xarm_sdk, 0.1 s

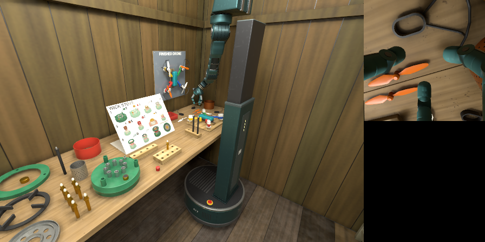R 428 -290 850, 5 -1 -100, -75 -66 -3, 51, tips 0 -34 152, 29 17 153, -29 17 153. Base. Camera -511 1040 1352, 60 -69 -40, -75 -66 1
arm.set_servo_cartesian([428.5, -290.2, 850.0, -178.0, -2.2, -48.9])
arm.set_gripper_position(293)
arm.move_thumb(0.0, -34.0, 152.0)
arm.move_index(29.3, 16.9, 152.5)
arm.move_middle(-29.1, 16.8, 152.7)
base.move(0.0, 0.0, 0.0)

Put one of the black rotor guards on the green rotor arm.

arm.set_servo_cartesian([440.8, -286.7, 844.9, -178.3, -1.6, -61.4])
arm.set_gripper_position(295)
arm.move_index(29.0, 17.3, 152.6)
arm.move_middle(-29.4, 17.3, 153.0)
